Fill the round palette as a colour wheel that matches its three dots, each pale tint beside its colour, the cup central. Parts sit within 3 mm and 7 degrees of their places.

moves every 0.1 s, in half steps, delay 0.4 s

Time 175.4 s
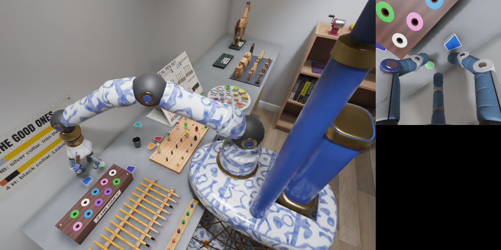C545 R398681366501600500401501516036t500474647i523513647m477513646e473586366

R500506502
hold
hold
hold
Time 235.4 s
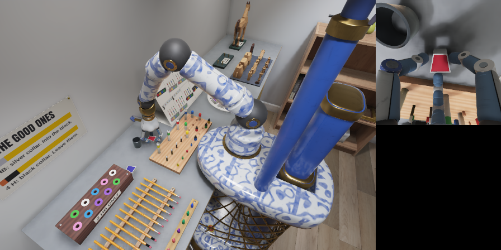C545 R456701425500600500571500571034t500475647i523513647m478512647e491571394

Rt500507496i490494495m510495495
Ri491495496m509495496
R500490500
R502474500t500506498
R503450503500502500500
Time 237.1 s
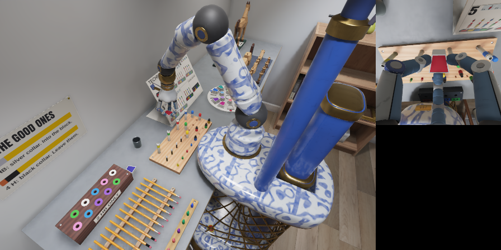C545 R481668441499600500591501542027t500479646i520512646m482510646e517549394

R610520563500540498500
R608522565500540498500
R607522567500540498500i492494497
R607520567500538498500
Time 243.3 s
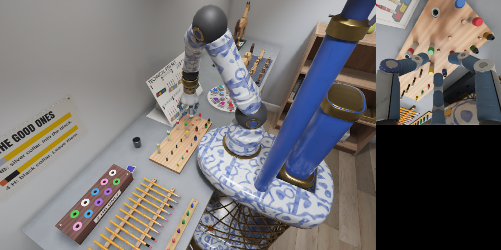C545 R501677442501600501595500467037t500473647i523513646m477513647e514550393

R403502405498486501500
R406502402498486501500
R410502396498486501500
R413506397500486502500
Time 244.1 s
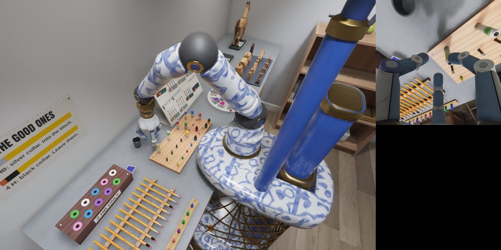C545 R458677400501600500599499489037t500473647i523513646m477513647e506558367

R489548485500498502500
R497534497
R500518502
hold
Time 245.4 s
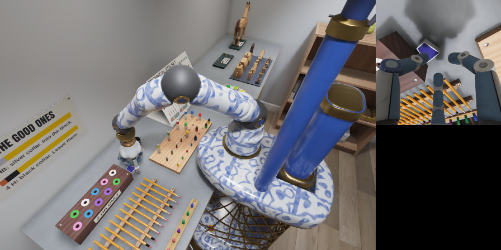C545 R443693379500600500600500498038t500473647i523513646m477513647e496573356

R500512500
R500508502
R504504507
R511504515
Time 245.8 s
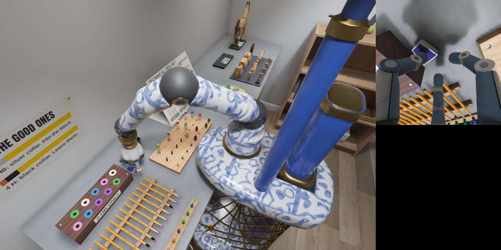C545 R444697379500600500600500499040t500472647i524514646m476514647e495574357

R517504525t500499500
R519504531t500498501
R521502534
R521502532
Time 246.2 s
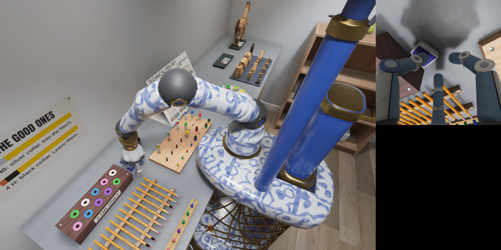C545 R444698380500600500600500499039t500473646i524514646m476514647e494575357

R517504525
R512504517
R506504510
hold
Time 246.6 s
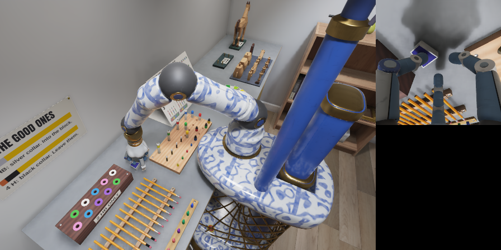C545 R448698386499600500600501499040t500472646i524514646m476514647e494573361

hold
hold
Rt500498501
hold
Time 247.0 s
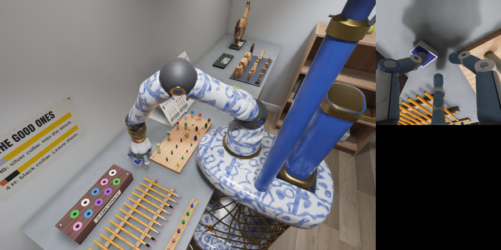C545 R450698389499600500600501499040t500472647i524514646m476514647e494571364

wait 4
R502498500
R500490500500498498500
R496486501500488500500t500499500
R492488500500474500500t500501499
R485492501500456500500
R480496499500442500500
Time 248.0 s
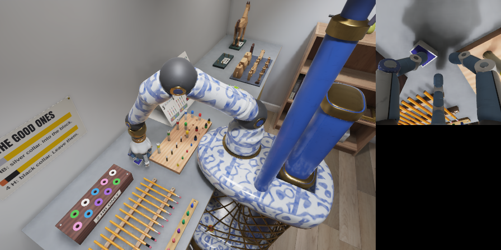C545 R451698389500600500600500499041t500471647i524514646m476514647e494571363

R478498497500438500500
R480502499500440500500
R484508500500452500500
R490514500500466500500
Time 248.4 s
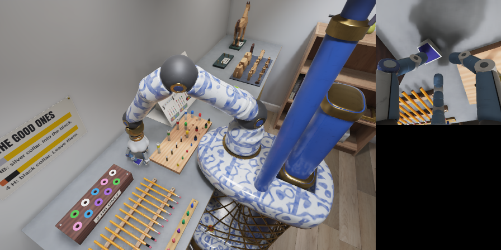C545 R448696389500600500597500525040t500471646i524514646m476514647e495570365

R494520499500484500500
R500522500
R500516500500500502500
R500508500
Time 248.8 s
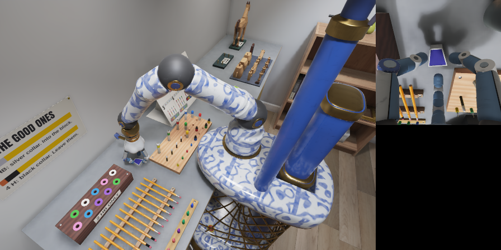C545 R444697389500600500579500561040t500472646i524514646m476514647e492571369

hold
hold
hold
Rt500504500i496498500m504497500
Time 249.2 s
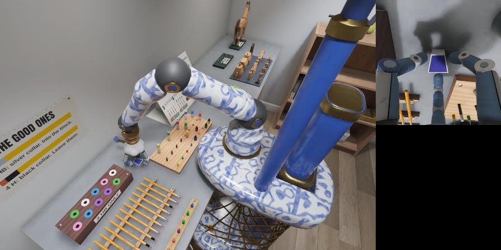C545 R444701389500600500576500564040t500472646i524514646m476514647e490574370

hold
Rt500504500i496497500m504497500
Rt500504500i496497500m505498500
Rt500504500i496497500m505498500
Rt500502500i498499500m502499500
Rt500503499i496498498m504497498
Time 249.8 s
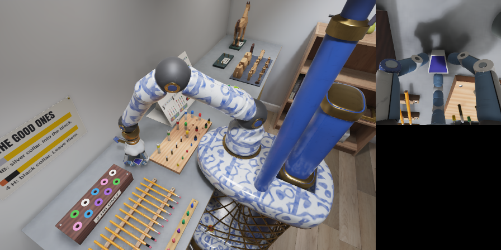C545 R444701389500600500577500564035t500474646i522513647m478512647e490574370

Rt500506497i492495495m508495495
R500492500i491495496
R502474500
R506446508500496500500i493496497m507496497
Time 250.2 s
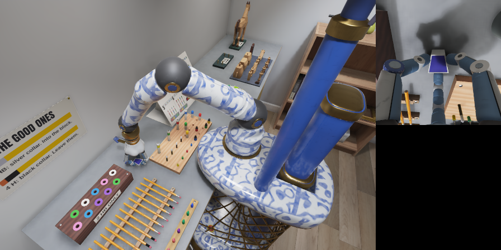C545 R444701389500600500577500564029t500477647i520511647m481511647e490574370

R512418517500488500500
R528408538500476500500
R550414565500462498500
R567432588500446498500
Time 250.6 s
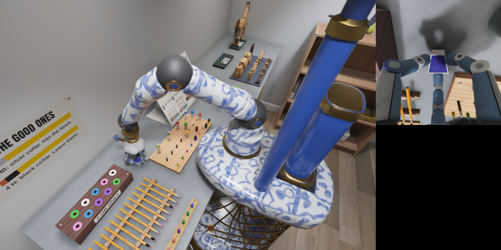C545 R444697389500600500576500565027t500477646i519511646m482510646e491572370

R577454601500434498500
R581472608500426500500
R583486610502418500500
R583494610502414499500
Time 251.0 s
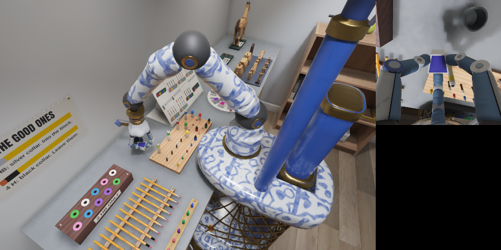C545 R452678400499600500560500580027t500477646i519511646m482510646e503559375

R585498611502412499500
R583500610502412499500
R585502611502412499500
R583500610502412499500
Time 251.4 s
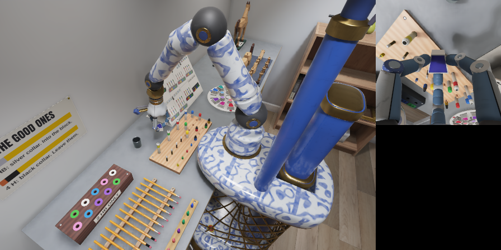C545 R470673423499600500506500600027t500477646i519511646m482510646e514550391

R583500610500412498500
R583500610500410498500
R583502608502412500500
R585502609502412500500
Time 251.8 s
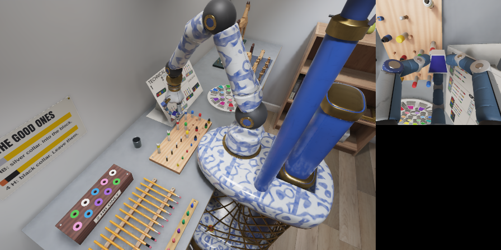C545 R488673447499600500443500582027t500477646i519511646m482510646e523548406

R585502609502412499500
R585502611502412499500i493495497m506496498
R583502608502412500500
R583506608502416500500
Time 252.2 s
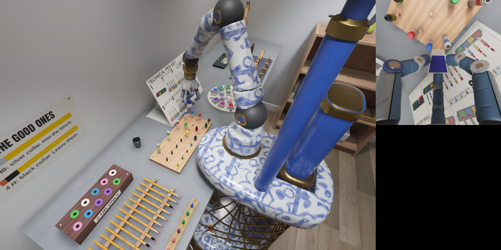C545 R506674471499600499404500529027t500477646i519511646m482510646e532550422

R583510608502422500500
R578526603502430499500
R571546591504440499500
R553562570504452501500
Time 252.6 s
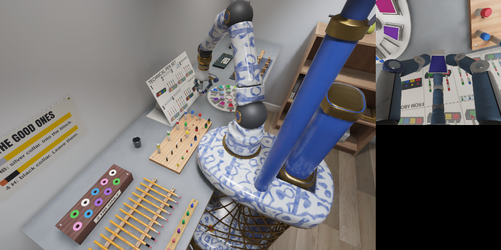C545 R525674495500600499407499463027t500477646i519511646m482510646e543556437

R531568542502468500500
R512562519502482500500
R501548506502492500500
R500528502502498499500
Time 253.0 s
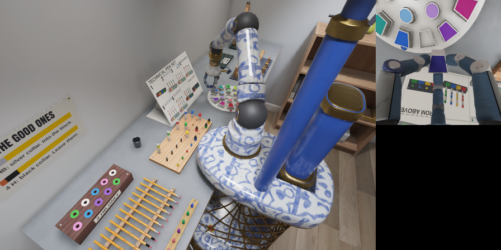C545 R541682516500600499436499423027t500477646i519511646m482510646e555569451

hold
hold
R499500498
hold
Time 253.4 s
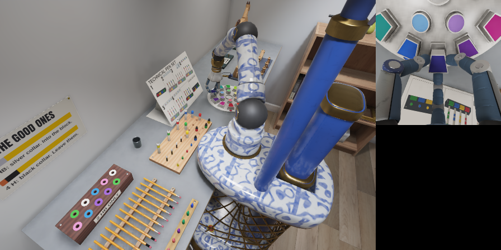C545 R544694520500600499446499416027t500477646i519511646m482510646e559580459

R500502500t500506498i494494497
R500504498
R502510499
R502516499
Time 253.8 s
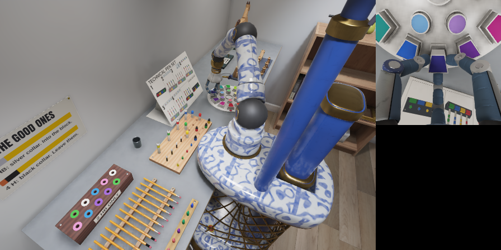C545 R544695520500600500446500416027t500477646i519511646m482510646e558580459

R500516500
R500512500
R500506500
hold
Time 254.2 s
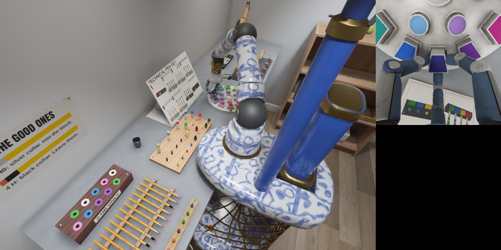C545 R545696520500600500446500416027t500477646i519510646m482510646e558581459

hold
Rt500505498i495496498m505497498
Rt500502499i498499499m502499499
Rt500499500i501500500m499500500
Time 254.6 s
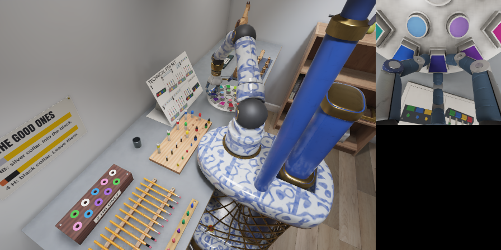C545 R545699520500600500446500416027t500477646i519510646m482510646e558582460

Rt500499500i501501500m499501500
Rt500498500i502501500m498501500
Rt500498500i502501500m498501500
Rt500498500
Rt500499500i502501500m497502500
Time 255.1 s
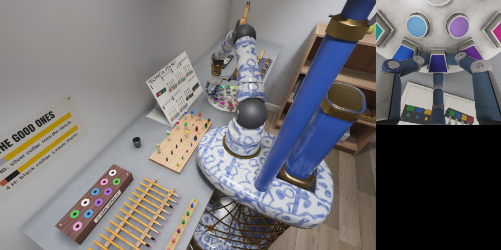C545 R545699520500600500446500416030t500476646i520511646m481510646e558582460

R500498500i501501500
R500484500i501501500
R497464497
R487442487e490458475
R472428471e482442463
R447434444500504500500
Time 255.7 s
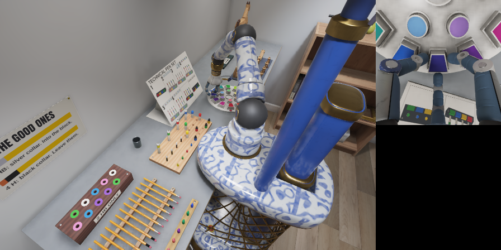C545 R545698520500600500446500416036t500474646i523512647m477513646e558582460

R426452423498508500500
R417470410498510500500
R414484403498512501500
R414488402498514501500
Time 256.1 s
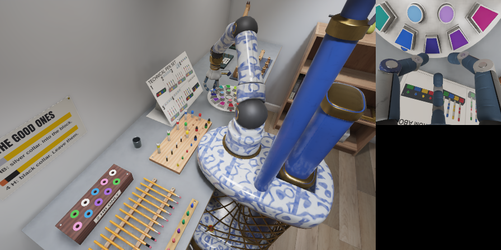C545 R540685516500600501445501416037t500474646i523513647m477513646e556573455

R415488400498514500500
R415490400498514500500
R417490400498514500500
R416490402498514501500
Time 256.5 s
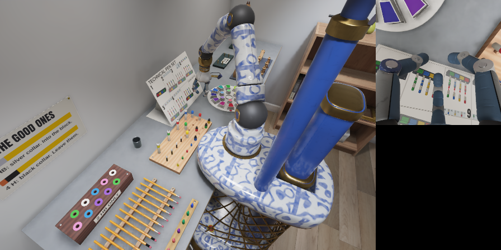C545 R522679496500600501439500421037t500474646i523513647m477513647e547561443

R414490402498514501500
R412492403498514500500
R410494404498516500500
R409494406498516501500
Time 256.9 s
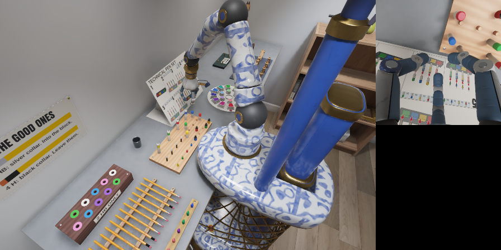C545 R503677474500600501430501428037t500474646i523513647m477513647e537554431

R408494410498514501500
R406494412500514500500
R401496415500514500500
R398496420498514501500
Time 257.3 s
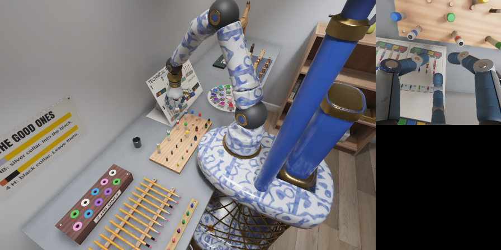C545 R484675452501600500422501437037t500474646i523513647m477513647e528551421

R397496424498514501500
R401502433500512502500
R408514445500508502500
R429532461500506502500
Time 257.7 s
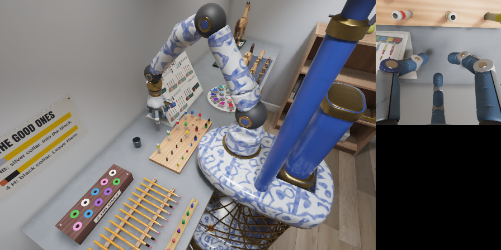C545 R463674433501600501416501446037t500474646i523513647m477513647e517553412

R454544477500504502500
R478542491
R494530499
R500516500
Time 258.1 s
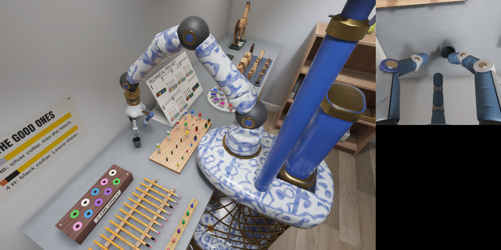C545 R442676420501600500412501453037t500474646i523513647m477513647e504560407

hold
hold
hold
hold
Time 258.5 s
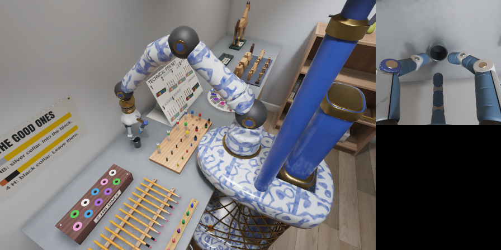C545 R437684417500600500411500454037t500474646i523513647m477513647e497567406

R502504500t500497500i502502500m498502500
R502512500t500491500i507505500m493505500
R502520500i508505500m493505500
R502526500i506503500m494503500
R502530500
R502532500
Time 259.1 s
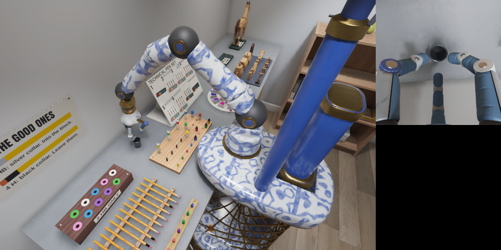C545 R437685417500600500411500454038t500473646i523513647m477513647e497567406

R502530500
R500524500
R500516500
R500510500
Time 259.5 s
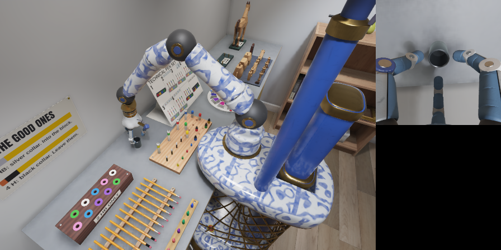C545 R438690417500600500411500454054t500465646i531518647m469518647e495570407

R500504500
hold
hold
R500500500t500505500i495498500m504498500
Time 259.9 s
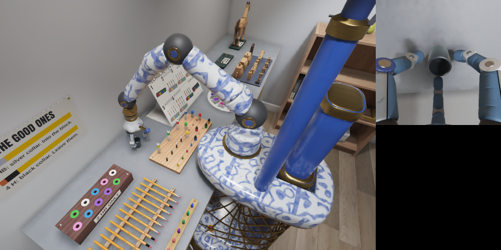C545 R438696418500600500411500454055t500465646i531518647m469518647e493573408

hold
Rt500505500i495498500m504498500
Rt500505500i496497500m504498500
Rt500505500i496497500m504498500
Rt500505500i496497500m504498500
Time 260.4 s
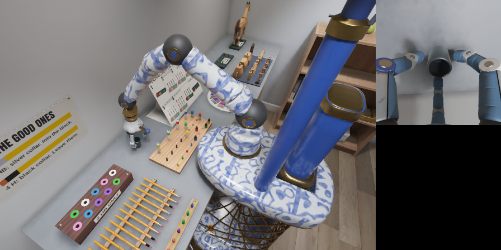C545 R438696418500600500411500454051t500467646i529517647m471517647e492574408

Rt500505500i495497500m504498500
Rt500501500i499499500m501499500
Rt500503499i495497498m505497498
Rt500506497i491495496m509495496
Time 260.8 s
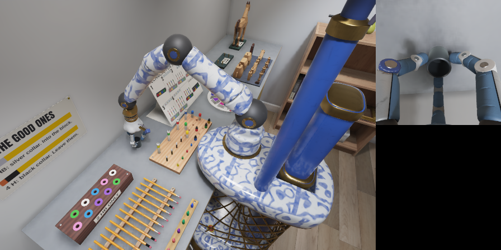C545 R438696418500600500411500454039t500473646i524514647m475514647e492574408

R500490500
R500474500
R505452503
R514426510
R533414526e550444496
R557414546
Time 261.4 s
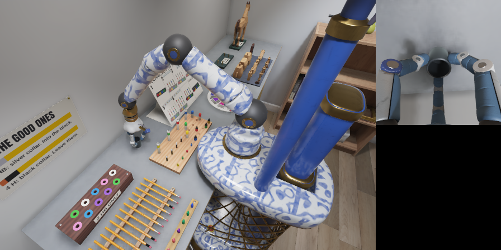C545 R438696418500600500411500454036t500475646i522513647m477514646e493573408

R578428562
R590450571
R599470577
R602484580
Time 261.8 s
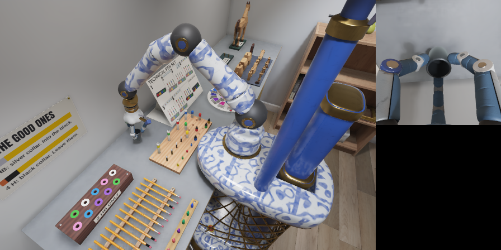C545 R441681420499600500411500454036t500475646i522513647m477514646e501564407

R604492580
R602498580
R603500578
R603500578
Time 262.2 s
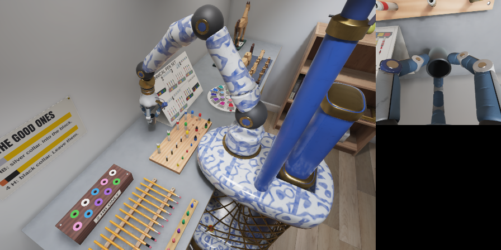C545 R460669435499600500411499454036t500475646i522513647m477514646e517553411

R603500578
R603500578
R604500580
R603500578502500499500
